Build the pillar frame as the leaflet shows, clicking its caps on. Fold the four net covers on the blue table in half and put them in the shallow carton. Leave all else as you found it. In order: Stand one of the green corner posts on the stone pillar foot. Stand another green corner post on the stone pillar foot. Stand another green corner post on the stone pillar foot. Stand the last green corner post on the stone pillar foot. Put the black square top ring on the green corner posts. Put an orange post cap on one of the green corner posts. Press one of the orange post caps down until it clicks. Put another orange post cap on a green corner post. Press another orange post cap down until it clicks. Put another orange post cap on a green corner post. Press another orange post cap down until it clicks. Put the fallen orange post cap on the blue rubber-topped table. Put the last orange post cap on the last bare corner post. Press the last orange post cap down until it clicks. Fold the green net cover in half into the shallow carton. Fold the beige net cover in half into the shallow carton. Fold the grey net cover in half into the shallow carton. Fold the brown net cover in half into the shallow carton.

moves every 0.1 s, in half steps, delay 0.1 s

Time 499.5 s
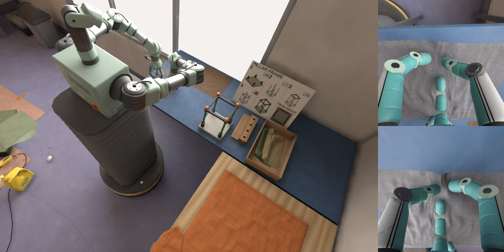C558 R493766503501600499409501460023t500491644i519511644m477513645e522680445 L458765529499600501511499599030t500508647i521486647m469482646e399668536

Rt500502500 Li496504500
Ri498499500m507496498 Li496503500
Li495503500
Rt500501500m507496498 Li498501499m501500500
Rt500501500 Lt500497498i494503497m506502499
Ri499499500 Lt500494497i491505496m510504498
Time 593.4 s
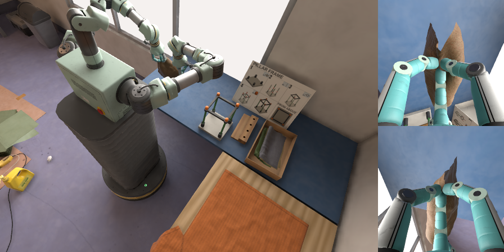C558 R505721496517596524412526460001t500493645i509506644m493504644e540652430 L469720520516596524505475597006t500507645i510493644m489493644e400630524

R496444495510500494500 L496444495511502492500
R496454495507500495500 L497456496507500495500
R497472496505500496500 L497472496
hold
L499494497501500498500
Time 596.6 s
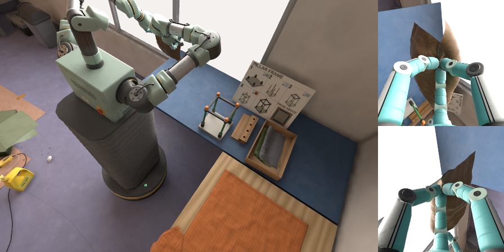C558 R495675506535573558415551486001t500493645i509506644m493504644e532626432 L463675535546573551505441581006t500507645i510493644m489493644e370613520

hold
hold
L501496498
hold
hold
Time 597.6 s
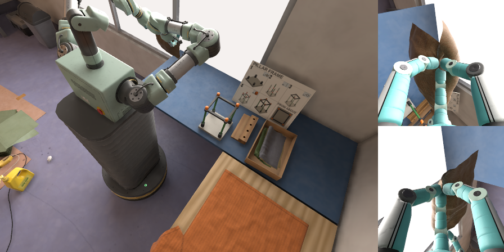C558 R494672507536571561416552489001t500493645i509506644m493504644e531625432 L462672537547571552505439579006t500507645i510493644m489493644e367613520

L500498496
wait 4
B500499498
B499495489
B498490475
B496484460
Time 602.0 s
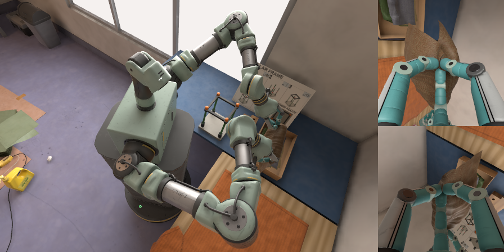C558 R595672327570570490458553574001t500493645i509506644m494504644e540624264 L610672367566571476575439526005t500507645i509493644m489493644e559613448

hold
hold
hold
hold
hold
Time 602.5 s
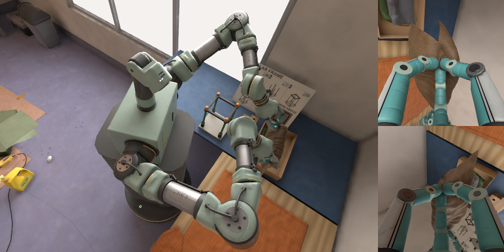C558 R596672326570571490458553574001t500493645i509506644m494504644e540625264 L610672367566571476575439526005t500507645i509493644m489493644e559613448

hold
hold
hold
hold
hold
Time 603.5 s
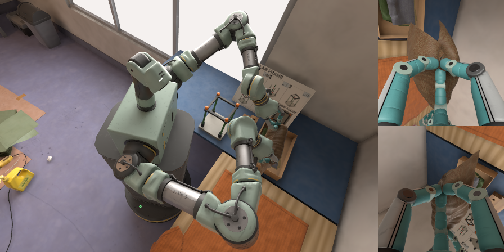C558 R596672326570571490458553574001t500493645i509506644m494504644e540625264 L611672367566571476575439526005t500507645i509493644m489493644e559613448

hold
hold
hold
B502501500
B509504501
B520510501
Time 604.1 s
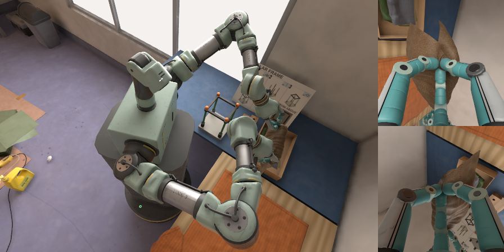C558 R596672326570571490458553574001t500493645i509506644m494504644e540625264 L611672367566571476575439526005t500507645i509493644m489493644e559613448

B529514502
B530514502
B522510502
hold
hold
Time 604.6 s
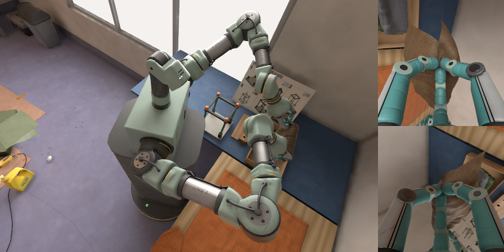C558 R612673330569571490457552573001t500493645i509506644m494504644e554625267 L626673371566571476575440527005t500507645i509493644m489493644e572613452

hold
hold
hold
hold
hold
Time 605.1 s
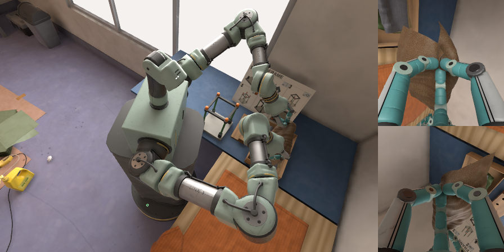C558 R607671330571570490458553573001t500493645i509506644m494504644e553624267 L621671370567570476574438526005t500507645i509493644m489493644e571613452

hold
hold
hold
hold
hold
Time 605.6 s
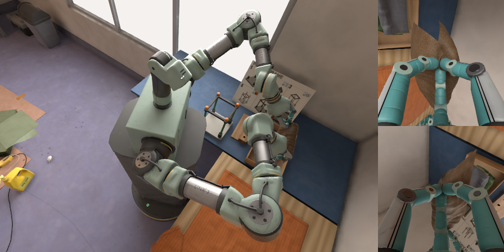C558 R609672330570571490457553573001t500493645i509506644m494504644e554624268 L624672371566571476575439526005t500507645i509493644m489493644e572613452

hold
hold
hold
hold
hold
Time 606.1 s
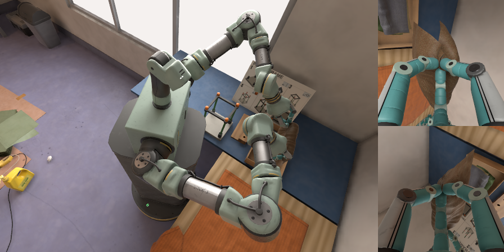C558 R610672330570571490457553573001t500493645i509506644m494504644e554625267 L624672371566571476575439526005t500507645i509493644m489493644e572613452

hold
L496496500
hold
hold
hold
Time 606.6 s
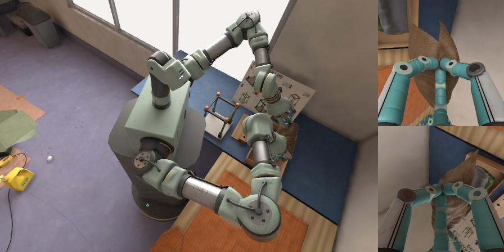C558 R609672330570571490457553573001t500493645i509506644m494504644e554625267 L624672371566571476575439526005t500507645i509493644m489493644e572613452

R496496500
hold
hold
hold
hold
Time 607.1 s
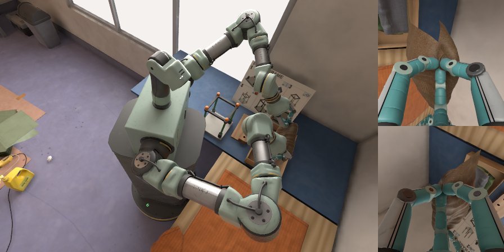C558 R609672330570571490457553573001t500493645i509506644m494504644e554624267 L623672371566571476575439526005t500507645i509493644m489493644e572613452

R529504513508500498500 L536504510505502496500
R561510526516500495500 L573510521511504492500
R589516536523502494500 L604516530515504490500
R599518539525502495500 L615518534515504490500
R601518540526502494500 L615518534516504488500
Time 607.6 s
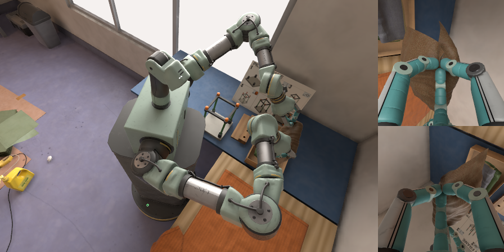C558 R617673334571570495458548577001t500493645i509506644m494504644e557630269 L632673373568570478573436523005t500507645i509493644m489493644e574617453

R598518541526500494500 L613518535516504488500
R596516542526500494500 L611516534516504488500
R594516541526500494500 L611516534516504488500
R596518540526502494500 L614516533516506488500
R597518538527502492500 L614516533516506486500e531540467
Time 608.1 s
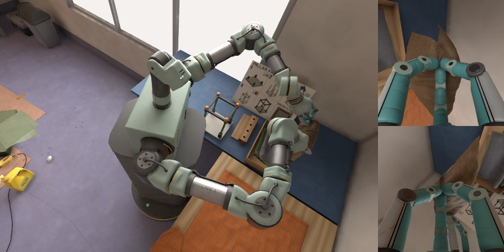C558 R638678343573568507460535585001t500493645i510506644m494504644e564643276 L657677381573567483569428513005t500507645i509493644m489493644e579625451

R598518541527502492500 L614516533516504486500
R594520536524502493500 L608520531514504487500
R576536518515502492500 L588534513510504490500
R557552494508502493500 L565552494505502491500
R544566478500502491500 L544564476499502493500
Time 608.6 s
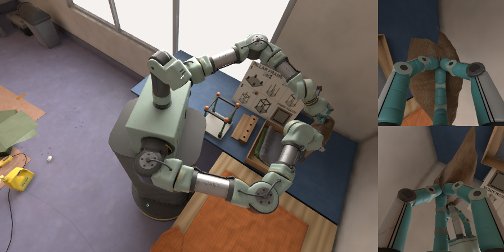C558 R658682351576562517463521590001t500493645i510506644m494504644e569656286 L681682387577562487563422503005t500507645i509493644m489493644e585633444

R536570471 L537570470497500494500
R535574469498502492500 L535572469497502494500
R536574471497502494500 L536574471497502494500
R536574471497502494500e500548518 L535574473497502494500
R536574471497502494500 L536574471
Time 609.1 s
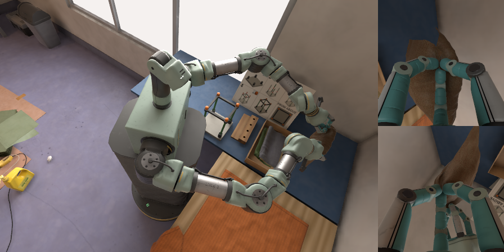C558 R668697346579559515465523591001t500493645i510506644m494504644e569668288 L690697382580559486560420503005t500507645i509493644m489493644e590645436

R537574470497502494500 L536574471496500495500
R535574469497502494500 L535572469496500495500
R536572471497502494500 L534572470497500494500
R533570472497502494500 L533570472497502494500
R522566480 L521566482
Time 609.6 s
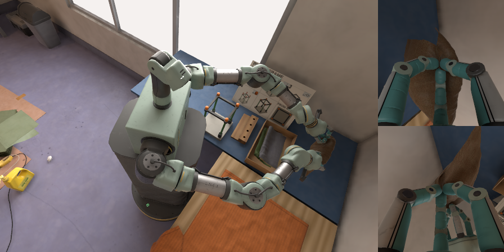C558 R676713340582556513467527590001t500493645i510506644m494504644e569677292 L699712376581556484557418505005t500507645i509493644m489493644e593659424

R508560489499502497500 L508558489
R498552495 L497552496
R494550499 L492548498
R494548499 L491550500
R495548497 L490546502
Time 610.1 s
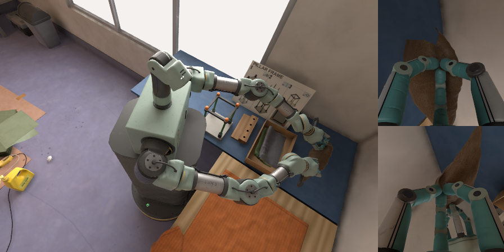C558 R679726338583555512468528591001t500493645i510506644m494504644e568685298 L703725374582554482556417505005t500507645i509493644m489493644e593671415

R496534500 L491534500
hold
hold
L487496500
R492496498
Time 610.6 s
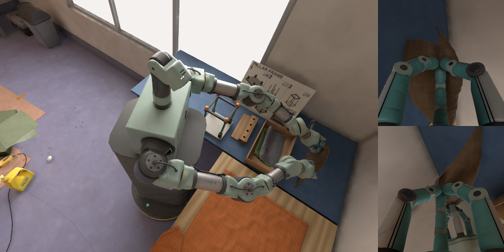C558 R680733338583554512469528591001t500493645i510506644m494504644e567689301 L703732374582554483556417506005t500507645i509493644m489493644e592677411

hold
hold
hold
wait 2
R492494498
R490494497
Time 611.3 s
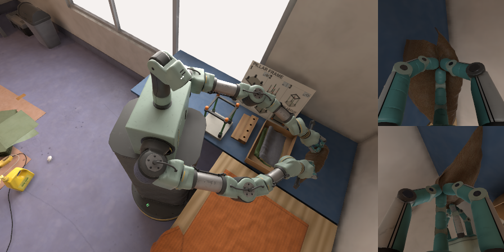C558 R680733338583555512469528591001t500493645i510506644m494504644e567689300 L703732374582554483556417506005t500507645i509493644m489493644e592676411

hold
hold
hold
hold
R476504510500498504500 L473504513502500505500
R461512522501498512500 L456514524505498512500e502476542
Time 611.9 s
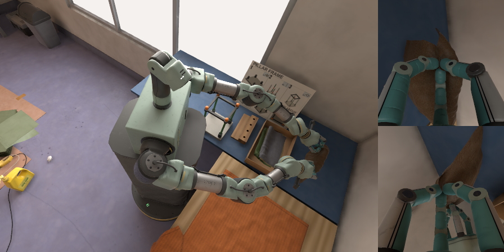C558 R679732337583555512469528591001t500493645i510506644m494504644e567689299 L703732374582554483556417506005t500507645i509493644m489493644e592676411

R446520533502498517500 L443520535506498514500
R444522538501498519500e502492496 L437520537507498517500
R442524537501498519500e503484495 L436524539507498517500
R443524535501498519500 L439522538507498517500
R443524535503498520500 L440526536506500519500
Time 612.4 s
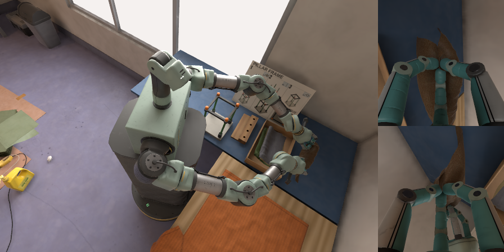C558 R669737344576563513464524590001t500493645i510506644m494504644e567688296 L693737381576563486564423503005t500507645i509493644m489493644e593671423

R443524535503498520500 L443524535506500519500
R444524536501496519500 L443524535506500519500
R444524536501496519500 L443524535507498517500
R448524534500496521500 L446524533506498519500
R452522531500498521500 L450522530506498519500
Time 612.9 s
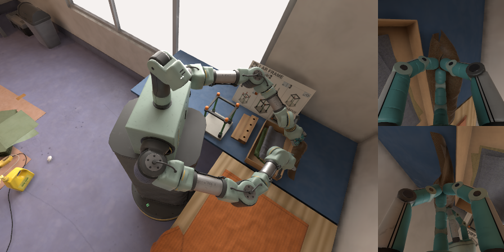C558 R658743352567573516460518590001t500493645i510506644m494504644e567688296 L682743389568573489573432500005t500507645i509493644m489493644e592667433

R455522528499498522500 L454520527505500521500
R456520527498498521500 L454520527507500522500
R456520527498498521500 L455520528505500521500
R456520527498500521500 L455520526506498519500
R456514527499500520500 L458514528506498519500
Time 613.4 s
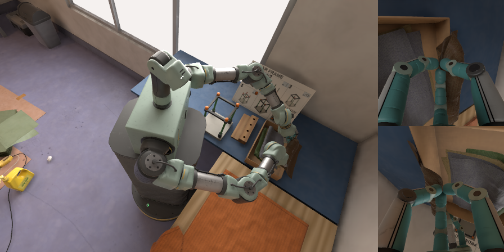C558 R650749358555582516456512589001t500493645i510506645m494504644e567688299 L673749395557582492582443498005t500507645i509493644m489493644e591665438

R459508526498500517500 L457508525504500518500
R460502524498498517500 L460502524504500518500
R461502527498498517500 L460502524505500516500
R459500526498498517500 L460500524505500516500
R462500525498500517500 L460502524503500515500
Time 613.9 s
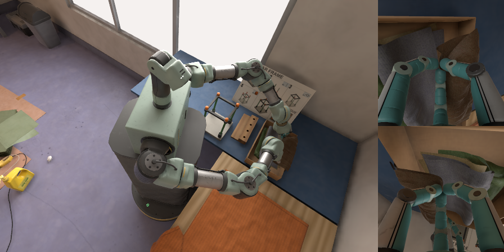C558 R642751364544589515455508589001t500493645i510506645m494504644e568686303 L665751400546589496589454497005t500507645i509493644m489493644e590664442

R467498519498500512500 L466498521502500513500
R473498517499500511500 L471498516502500510500
R471496516498500508500 L473494517502500510500
R467496519499500511500 L468494517503500511500
R464494521499500511500 L465492522503498511500
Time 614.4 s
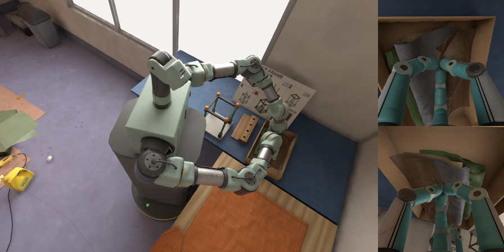C558 R635752368536592513454505589001t500493645i510506645m494503644e568685307 L658752405538592497592462496005t500507645i509493644m489493644e588662446

R463494523498500512500 L464494521502498513500
R467494519497500510500 L466496521502500510500
R474494515498500508500 L474496515502500510500
R483496507 L482496508
L490496502501500503500
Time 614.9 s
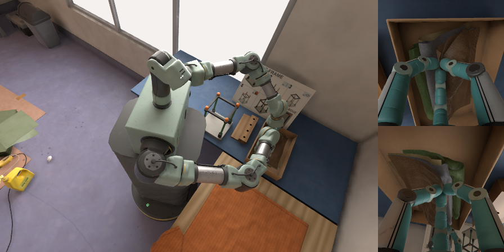C558 R629751372529595512454503589001t500493645i510506645m494503644e569684310 L652751409531595498595469496005t500507645i509493644m489493644e587660450

hold
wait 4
R500498500
hold
hold
hold
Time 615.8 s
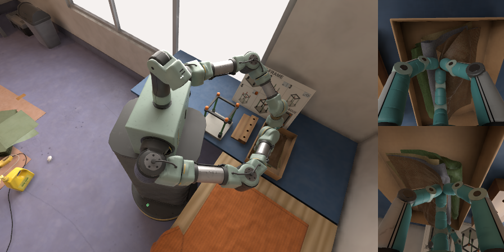C558 R629751373529595512454503589001t500493645i510506645m494503644e569684310 L652751409531595499595469496005t500507645i509493644m489493644e587660451

R496496498
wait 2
R499498497 L499496497
R500498496 L503498495
R503502495 L507502490
R504502493 L511506488
R506504494 L515506485
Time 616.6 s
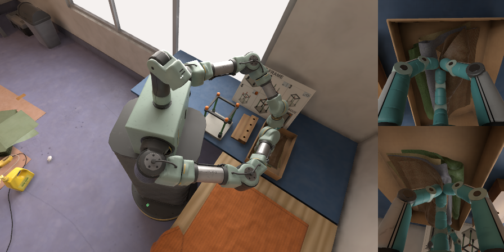C558 R630752372529595512454503589001t500493645i510506645m494503644e569684310 L653752409531595499595469496005t500507645i509493644m489493644e587660450

R506504494 L515506485
R506504494 L515506485
R504504493 L515506485
R504504493 L513504489
L509504491
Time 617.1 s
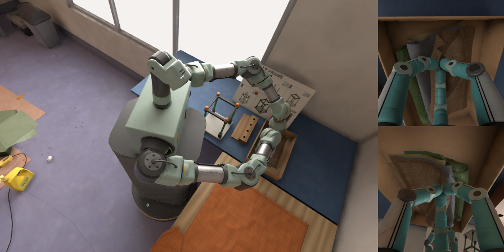C558 R631753371529595512454503589001t500493645i510506645m494503644e569684311 L657754406531595499595469496005t500507645i509493644m489493644e589663445

R500500496 L504500493
hold
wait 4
Rt500502499i497497498m501499499 Lt500498499m502502499
Rt500496500i502500500m496502501 Lt500504501i503500501m498500501
Rt500488502i507503502m490506503 Lt500511501i507498502m494498502
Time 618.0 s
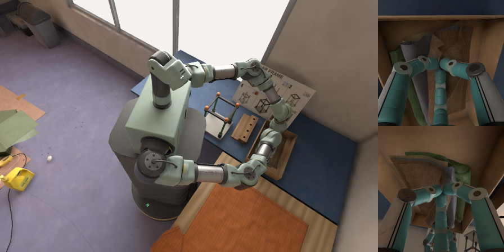C558 R632754371529595512454503589001t500493645i510506645m494504644e569685311 L658755405531595499595469496005t500507645i509493644m489493644e589665443

Rt500487501i508505502m489506502 Lt500513502i509497503m493497503
Rt500490501i507504502m491505502 Lt500510501
Lm497498501
Li501499500
hold
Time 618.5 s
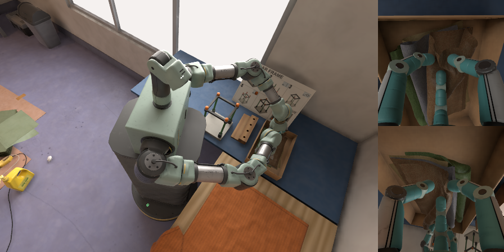C558 R632754371529595512454503589026t500479646i518510647m482510647e569685311 L658754405531595499595469496025t500521646i518490647m482490647e589664443

L496496500
hold
L495496502
hold
L493496501
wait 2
L496496500
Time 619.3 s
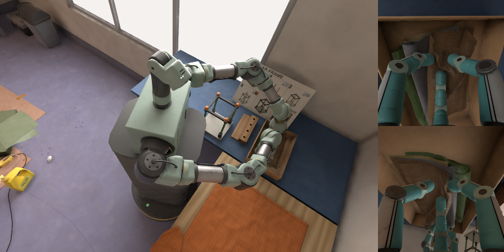C558 R632754371529595512454503589026t500479646i518510647m482510647e569685311 L657754406531595499595469496026t500521646i518490646m482490647e589664444

R496494498 L496494500
R496488498 L496488500
R496478498 L494478499
R496470500 L494468499
R496462500 L494462499
R496460500 L496460500
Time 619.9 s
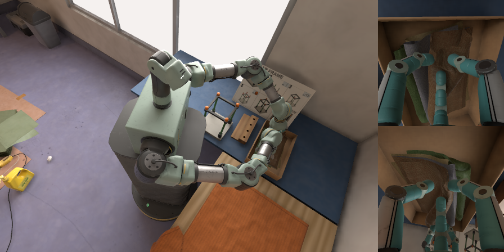C558 R632751371529595512454503589026t500479646i518510647m482510647e569684311 L657752406531595499595469496026t500521646i518490646m482490647e589663445

R496458500 L496458500
R494460499 L496458500
R494462499 L496462500
R496466500 L496468498
R496476500 L496478498
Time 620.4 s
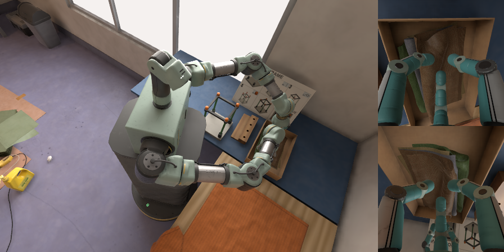C558 R632744371529595512454503589026t500479646i518510647m482510647e570679309 L657744406531595498595469496026t500521646i518490646m482490647e588658447

L496486498
hold
R496496498
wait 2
Lt500495500i496502500m504502500
L496500498
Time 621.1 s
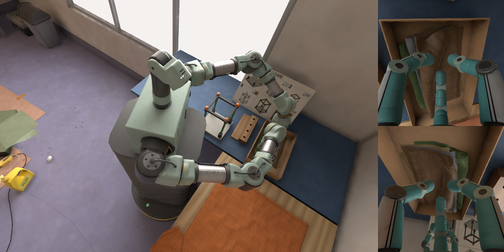C558 R632741371529595512454503589026t500479646i518510647m482510647e570677309 L657742406531595499595469496026t500521646i518490646m482490647e588657448

L495504497t500495500i496502500m504503500
L493508496t500495500i496502500m504503500
L493508496t500495500i496502500m504503500
L493510496t500495500i496502500m505502500
L495510497t500499499i499501499m502501499
